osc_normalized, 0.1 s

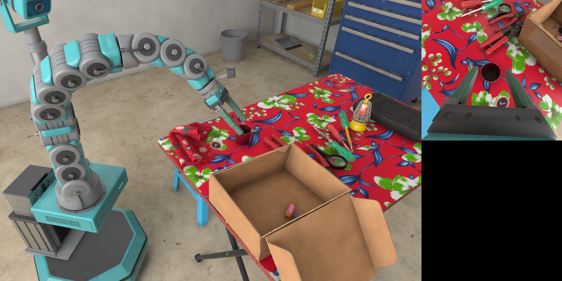R 629 115 807, 66 -2 -75, -3 -100 0, 64. Camera 701 -690 1372, -16 77 -62, 98 20 0

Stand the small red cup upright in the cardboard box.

[0.006, 0.000, -0.019, 0.000, 0.000, 0.000, -0.60]
